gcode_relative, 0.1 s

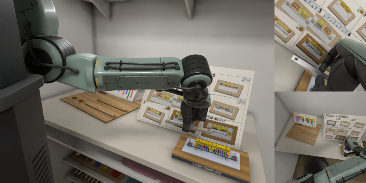R 161 -489 78, 6 -2 -100, 81 -58 6, 2, tips 22 40 128, 24 69 131, 8 54 76, -13 51 67. Base. Camera -353 -259 384, 94 -8 -32, -8 -100 3

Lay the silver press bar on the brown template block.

G91 G1 X-16.8 Y-15.2 Z-0.5 A0.0 B0.0 C0.0 S0.0
